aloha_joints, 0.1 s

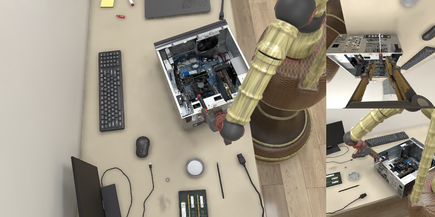R joints -67 11 47 78 -32 71 142, 349 385 252, 33 -52 -79, 84 54 -1, 34. Torso joints 260. Camera 274 943 1541, 19 -38 -90, -97 -21 -12
[-1.164, 0.194, 0.819, 1.364, -0.566, 1.235, 2.485, 0.26, 0.260]

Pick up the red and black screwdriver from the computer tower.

[-1.071, 0.089, 0.835, 1.442, -0.480, 1.092, 2.370, 0.26, 0.260]
